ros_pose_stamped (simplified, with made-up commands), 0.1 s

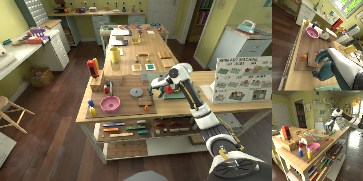R 490 -344 104, 2 0 -100, 68 74 1, 30, tips 15 25 124, 24 69 126, 6 69 125, -10 40 66, -21 40 59. Base. Head -23 42. Camera 75 -38 617, 67 -28 -69, -39 -92 0
pose: {position: {x: 0.4897, y: -0.3437, z: 0.1043}, orientation: {x: 0.363, y: 0.932, z: 0.001, w: 0.008}}
gripper: {position: 0.0296}
thumb: {thumb_x: 0.0149, thumb_y: 0.0245, thumb_z: 0.1243}
index: {index_x: 0.0238, index_y: 0.0691, index_z: 0.1255}
middle: {middle_x: 0.0059, middle_y: 0.0691, middle_z: 0.1253}
ring: {ring_x: -0.0096, ring_y: 0.0399, ring_z: 0.0656}
little: {little_x: -0.0213, little_y: 0.0396, little_z: 0.0590}
base: {forward: 0.0000, left: 0.0000, turn_left: 0.000}
head: {pan: -0.399, tilt: 0.740}

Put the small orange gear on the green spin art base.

pose: {position: {x: 0.4842, y: -0.3028, z: 0.1026}, orientation: {x: 0.293, y: 0.956, z: 0.002, w: 0.002}}
gripper: {position: 0.0300}
thumb: {thumb_x: 0.0151, thumb_y: 0.0247, thumb_z: 0.1245}
index: {index_x: 0.0238, index_y: 0.0682, index_z: 0.1250}
middle: {middle_x: 0.0059, middle_y: 0.0693, middle_z: 0.1254}
ring: {ring_x: -0.0097, ring_y: 0.0399, ring_z: 0.0657}
little: {little_x: -0.0210, little_y: 0.0397, little_z: 0.0588}
base: {forward: -0.0001, left: -0.0001, turn_left: 0.000}
